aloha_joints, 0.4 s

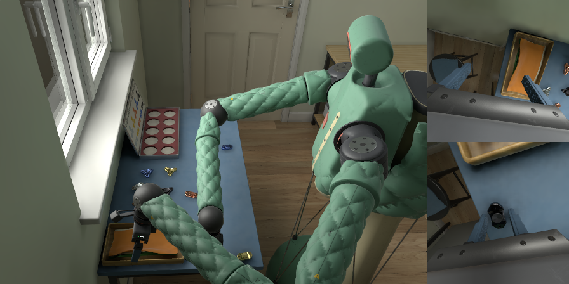R joints 75 -7 -102 91 74 -81 91, 531 354 16, 0 0 -100, 18 -98 0, 44. L joints 73 71 -74 111 73 -82 51, 748 475 213, 26 5 -96, 20 -98 0, 110. Torso joints 633. Base. Camera 427 1175 1217, 10 -77 -63, -99 -14 2
[1.275, 1.242, -1.297, 1.934, 1.267, -1.423, 0.887, 1.00, 1.310, -0.121, -1.774, 1.597, 1.294, -1.408, 1.588, 0.40, 0.633, 0.000, 0.000, 0.000]

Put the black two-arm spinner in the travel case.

[1.275, 1.242, -1.297, 1.933, 1.267, -1.423, 0.887, 1.00, 1.310, -0.122, -1.773, 1.596, 1.295, -1.409, 1.587, 0.35, 0.633, 0.000, 0.000, 0.000]
